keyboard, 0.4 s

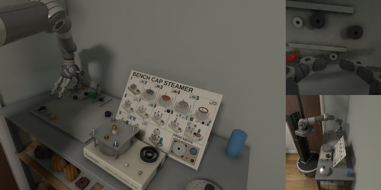R -415 507 1005, 0 100 0, -48 0 -88, 23, tips 0 -25 158, 30 124 158, 0 22 160, -30 124 157. Base. Camera 1342, 3 45 89, 100 -7 0

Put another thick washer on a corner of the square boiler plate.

> f17
